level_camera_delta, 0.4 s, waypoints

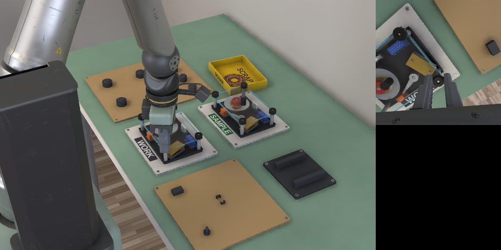R -64 798 990, 0 100 0, -6 0 -100, 17. Base. Camera 1657, -1 60 80, 100 2 0

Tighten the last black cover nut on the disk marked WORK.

R500499500500609500493 B500500500
